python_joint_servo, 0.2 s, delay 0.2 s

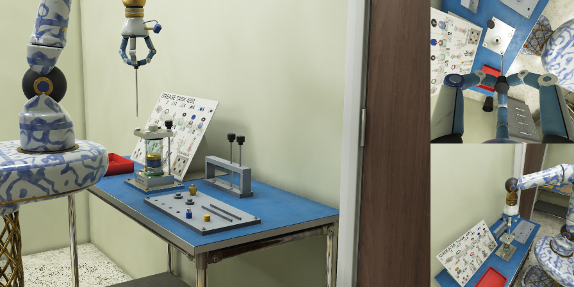R joints 19 7 52 100 -6 76 -142, 399 185 382, 0 0 -100, -100 6 0, 19, tips 0 -18 132, 15 8 132, -15 9 131. Torso joints 581. Base. Camera -327 -1491 472, 51 84 -19, 85 -52 0
arm.servo_j([0.325, 0.129, 0.906, 1.747, -0.108, 1.318, -2.475])
arm.gripper.move(0.019)
arm.move_thumb(0.000, -0.018, 0.132)
arm.move_index(0.015, 0.008, 0.132)
arm.move_middle(-0.015, 0.009, 0.131)
torso.move(0.581)
base.move(0.000, 0.000, 0.000)

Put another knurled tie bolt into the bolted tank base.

arm.servo_j([0.315, 0.153, 0.899, 1.805, -0.129, 1.246, -2.457])
arm.gripper.move(0.004)
arm.move_thumb(0.000, -0.002, 0.120)
arm.move_index(-0.008, -0.004, 0.112)
arm.move_middle(0.006, -0.004, 0.113)
